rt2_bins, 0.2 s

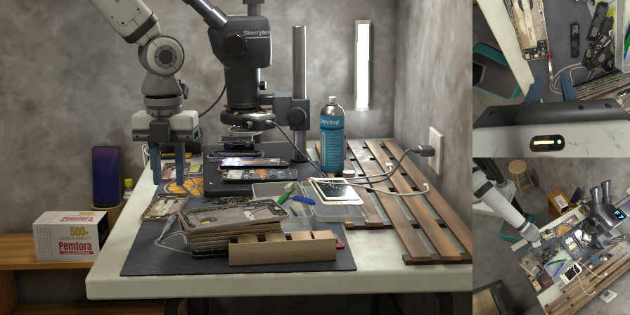R 295 513 94, 0 0 -100, 81 58 0, 32. Camera 1230 -196 450, -70 66 -27, 69 72 -4

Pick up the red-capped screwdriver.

0 127 129 122 131 130 127 182
